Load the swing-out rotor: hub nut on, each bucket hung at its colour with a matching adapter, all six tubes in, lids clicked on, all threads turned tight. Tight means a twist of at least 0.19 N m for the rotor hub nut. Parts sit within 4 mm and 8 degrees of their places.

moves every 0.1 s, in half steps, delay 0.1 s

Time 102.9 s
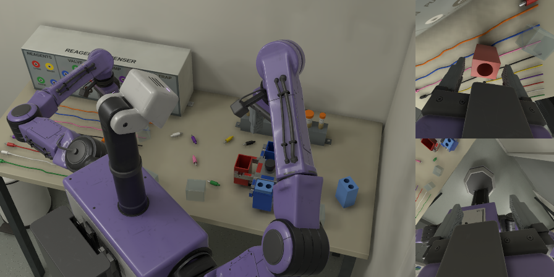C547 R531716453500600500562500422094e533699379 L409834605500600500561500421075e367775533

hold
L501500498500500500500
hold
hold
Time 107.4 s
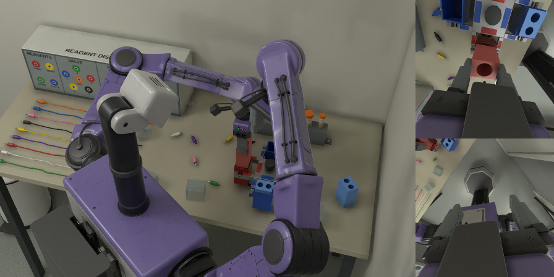C547 R531716453500600500562500422094e533699379 L522810539500600500472500404050e440744554

L498506499
hold
hold
L500506500
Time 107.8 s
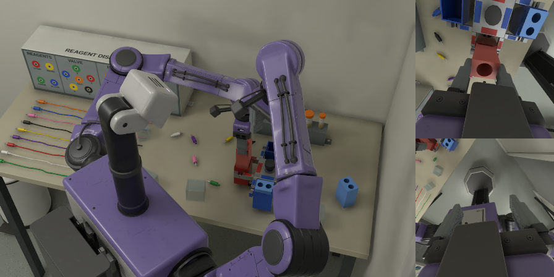C547 R531716453500600500562500422094e533699379 L522810539501600501472501404050e440744554

L500504500
L500500500
L500496500
L498500499
L498504499
L498506499
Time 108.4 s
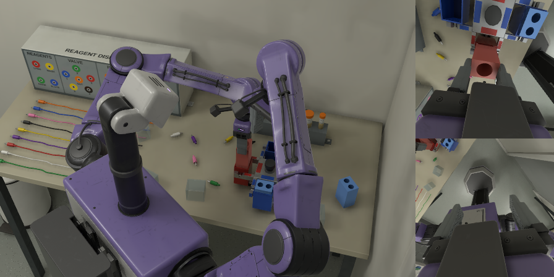C547 R531716454500600500562500422094e533699379 L522810539500600500472500404050e440744554

hold
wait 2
L498500499
L498496499
L498500499
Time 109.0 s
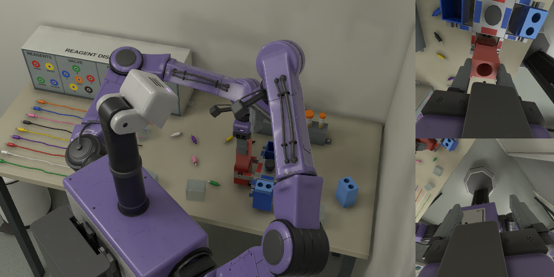C547 R531716453500600500562500422094e533699379 L522810538501600501472501404050e440744554

L500504500
hold
hold
hold
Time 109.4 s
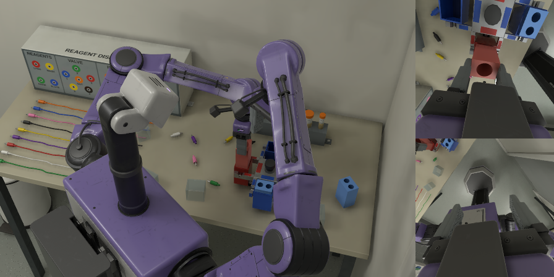C547 R531716453500600500562500422094e533699379 L522811538500600500472500404050e440744554

hold
L500526500e502518504
L498550499e506530505
L498574499e508540506
L500582500
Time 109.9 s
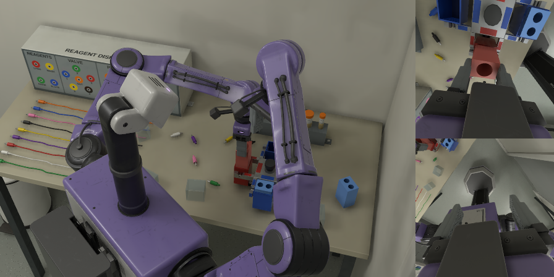C547 R531716453500600500562500422094e533699379 L522815538500600500472500404050e441747555

L500574500
L500558500
L498536499
L498520499500502500512
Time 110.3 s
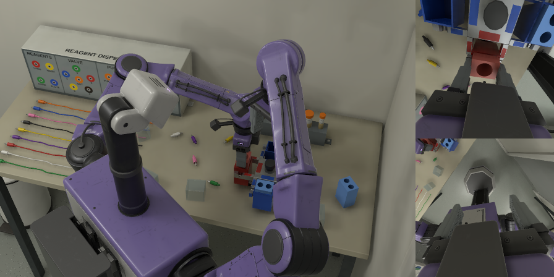C547 R531716454500600500562500422094e533699379 L522825538500600500472500404050e442751555

hold
hold
hold
hold
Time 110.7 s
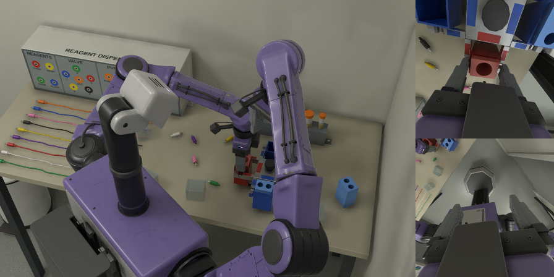C547 R531716453500600500562500422094e533699379 L522828538500600500471500404062e442752555

hold
L499474502
L499448507
L496424532e482472501
L492418562e472478504
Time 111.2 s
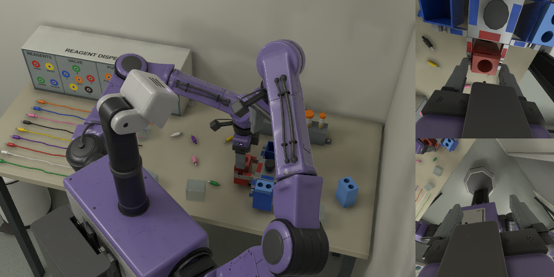C547 R531716453500600500562500422094e533699379 L522822539500600500471500404062e441749555

L487428596e468484506
L484440619e469494507
L481452629e475498506
L481460629e484504505
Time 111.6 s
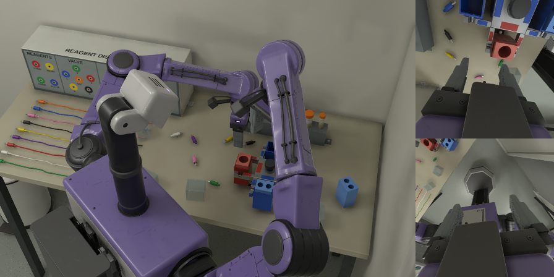C547 R531716453500600500562500422094e533699379 L520812553500600500471500404062e437747556

L483466613
L486472593
L491482561
hold
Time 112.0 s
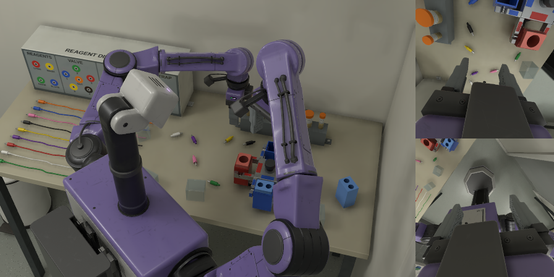C547 R531716453500600500562500422094e533699379 L518807570500600499471499404062e435748556

hold
hold
hold
hold
B504500498
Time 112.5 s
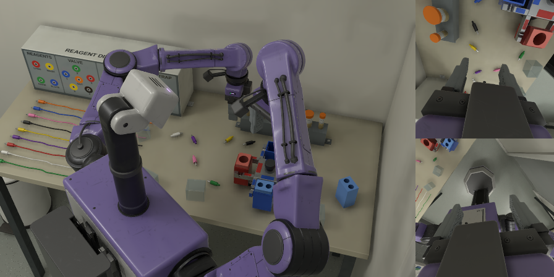C547 R531716453500600500562500422094e533699379 L517807573500600500471500404062e435748556

B515500491
B531499482
B545499472
L514508505 B554498468
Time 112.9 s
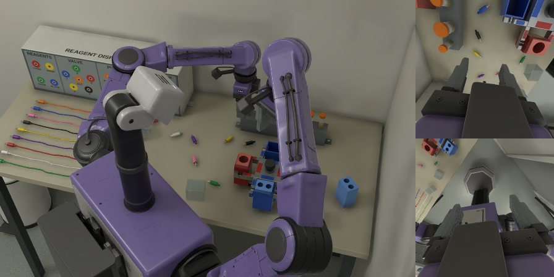C547 R537715455501600500560500420094e536699380 L528806575501600500468501405062e443748560

B556498467
B553498469
B545499475
B532499482
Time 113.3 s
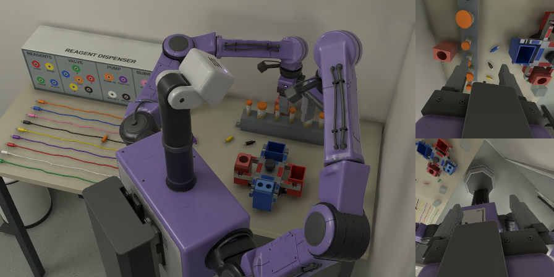C547 R561716461500600500552500415094e550699385 L562807581500600500459500409062e474748573

L491496498 B516500491
hold
hold
hold
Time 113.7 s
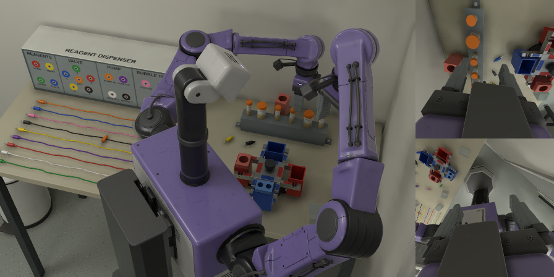C547 R566716462500600500550500413094e555699387 L570807582500600500457500410062e486748577

hold
hold
hold
hold
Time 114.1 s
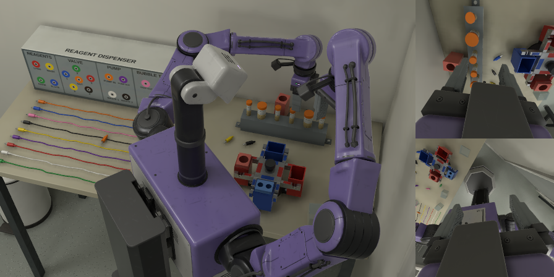C547 R565716461500600500550500413094e555699387 L569807582500600500457500410062e485748577

hold
hold
hold
hold
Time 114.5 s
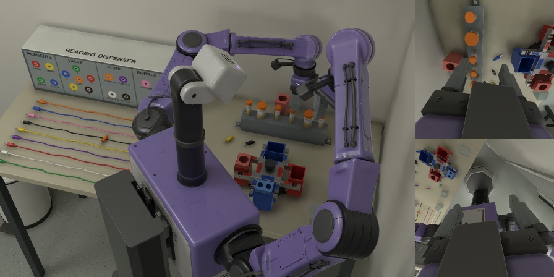C547 R565716461500600500550500413094e555699387 L569806581500600500457500410062e485748577

L491508528500500500503
L478514558
L462524595500502500500
L454532619e472528514
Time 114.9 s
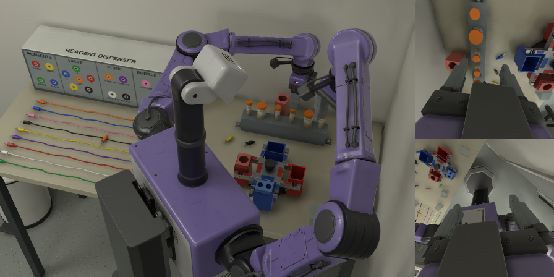C547 R565716461500600500550500413094e555699387 L568808586500600500457500410065e484748578

L451546629e477534513
L454558621500502500500e487538510
L464572589e492538507
L478574554
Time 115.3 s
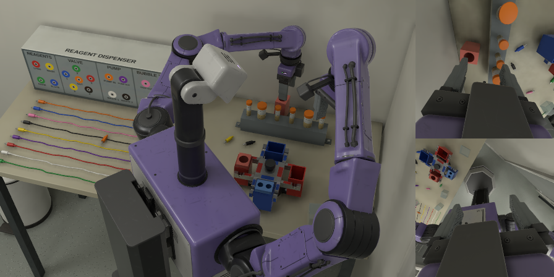C547 R565716461500600500550500413094e555699387 L561815605500600499456499410065e481753580

L488558526
hold
hold
L500504500
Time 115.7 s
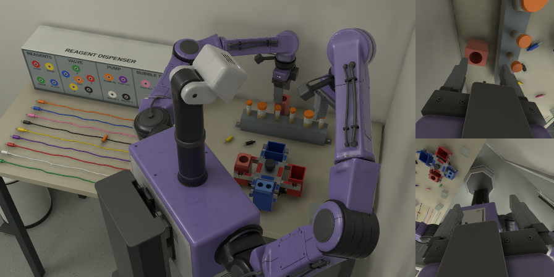C547 R565716461500600500550500413094e555699387 L558824610500600499456500410065e481757580

hold
hold
L504508508506502499500
L509518517511502496500
L513526523515502494500
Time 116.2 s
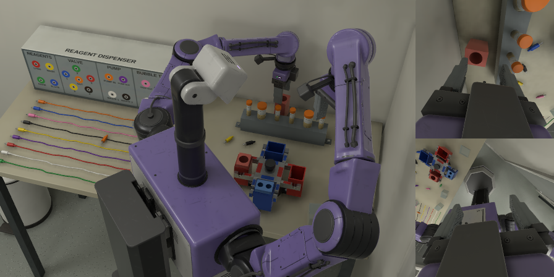C547 R565716461500600500550500413094e555699387 L559824610500600500456500410065e481757580

L513532525515502494500
L511540521512502494500
L507544513
L505536506
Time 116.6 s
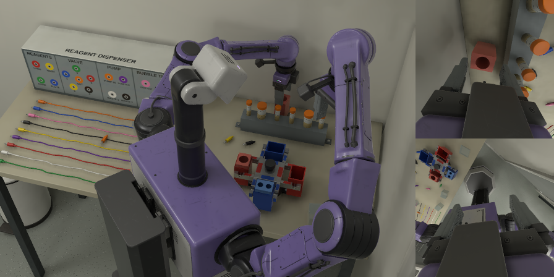C547 R565716461500600500550500413094e555699387 L561828613503600507455508411065e482759580

hold
L502510501
hold
hold
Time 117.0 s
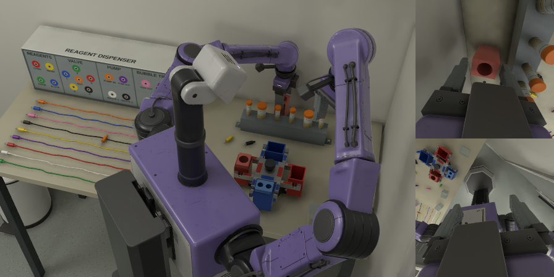C547 R565716461500600500550500413094e555699387 L561833614504600509455510411065e482760580

L500500500500500500475
hold
hold
hold
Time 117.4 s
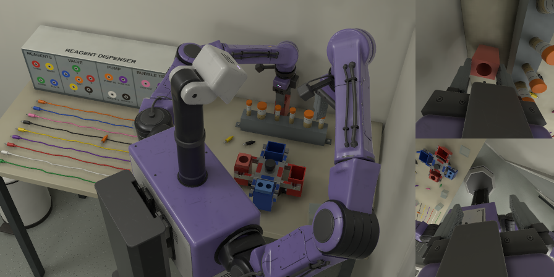C547 R565716461500600500550500413094e555699387 L561833614504600509455510411051e482760580

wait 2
L498480499
L500462497
L495444491496500502500
L490438480491500505500e492480501
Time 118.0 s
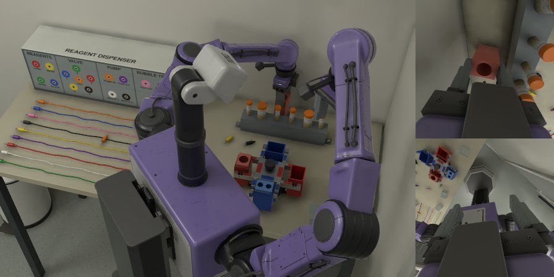C547 R565716461500600500550500413094e555699387 L561830614504600509455510411051e482760580

L485446473487500507500e492486501
L485456471485500506500
L489474479488500506500
hold
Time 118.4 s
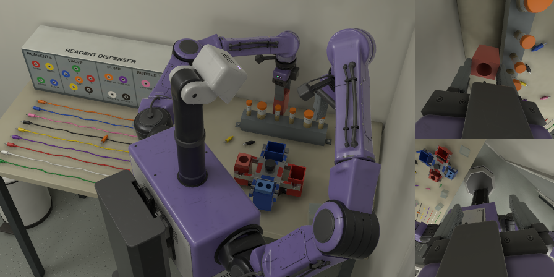C547 R565716461500600500550500413094e555699387 L559822610501600502454503411051e481757580

hold
hold
hold
L500470500
L500438500
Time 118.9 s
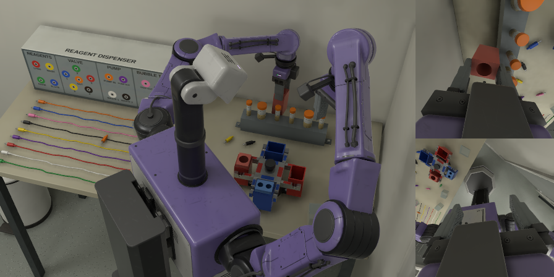C547 R565716461500600500550500413094e555699387 L559821610500600500454500411051e481756580

L501402498
L499384492
L501388463500498500500e488458496
L502408428500494500500e481462498
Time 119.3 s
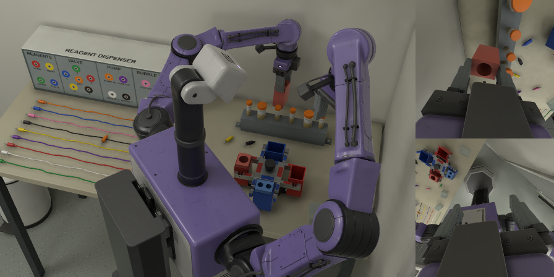C547 R565716461500600500550500413094e555699387 L559807609500600500454500411051e480750580

L505442392500492500500e477472500
L508470369500492500500e480476500
L508490352500492500500e488480499
L509500348499490502500e495482496
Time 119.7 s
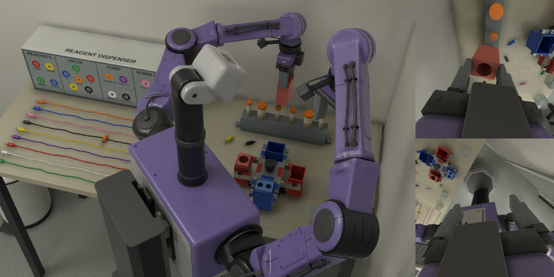C547 R565716461500600500550500413094e555699387 L559798596500600501457501410051e477746580

L509504345499490502500e505480494
L509506345497490500500e515480491
L507504344497490500500e524478488
L507506344497490500500e532476484
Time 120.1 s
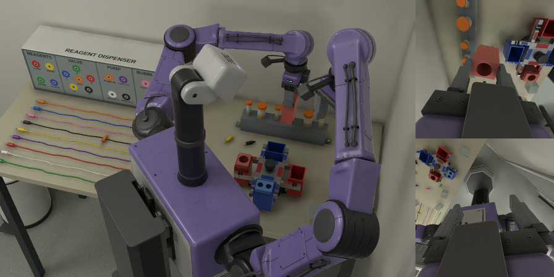C547 R565716461500600500550500413094e555699387 L561798570500600501462501407051e478742578

L507504344500490500500e542472479
L507506344500490500500e550472475
L509506345500490500500e557472468
L508510352497490500500
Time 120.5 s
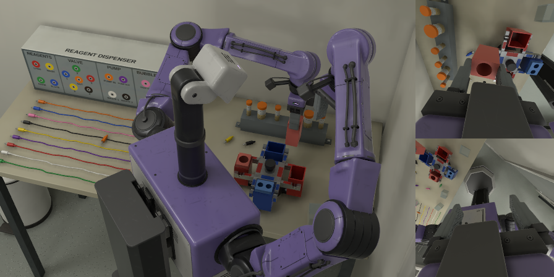C547 R565716461500600500550500413094e555699387 L562799550500600501467501406051e483739576

L506524378
L504536410
L502534448
L500522474500498500500
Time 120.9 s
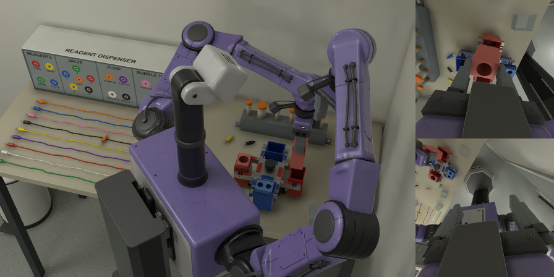C547 R565716461500600500550500413094e555699387 L563802529500600500471500404051e491736571

hold
hold
hold
hold
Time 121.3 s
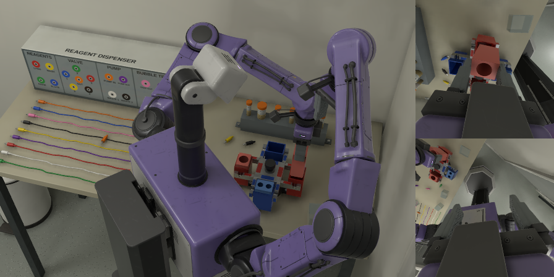C547 R565716461500600500550500413094e555699387 L563805526500600500472500404051e493736570

L500510500500502500500
L500520500500504500500
L500526500
L500526500e506520505
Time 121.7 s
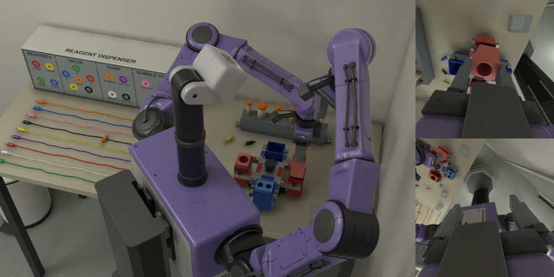C547 R565716461500600500550500413094e555699387 L563806526500600500471500404051e493737570

L500524500
L500520500
L500514500
hold
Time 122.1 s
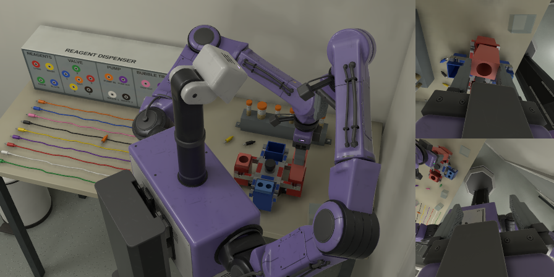C547 R565716461500600500550500413094e555699387 L563809526500600500470500405051e494739571

hold
hold
L500498500
L500480500
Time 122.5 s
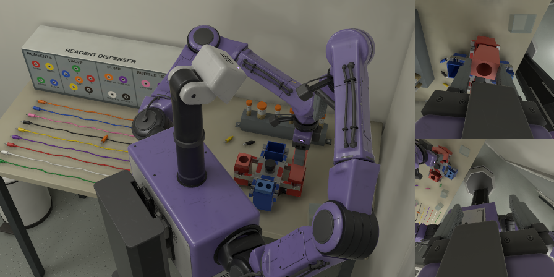C547 R565716461500600500550500413094e555699387 L563809526500600501470501405051e494739571

L500464500498500499500
L500452500
L498460499
L498476499
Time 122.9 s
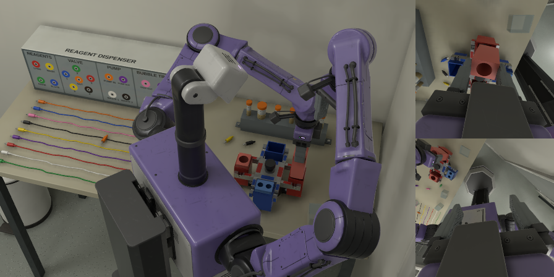C547 R565716461500600500550500413094e555699387 L563804526500600500470500405051e493736570

hold
hold
hold
hold
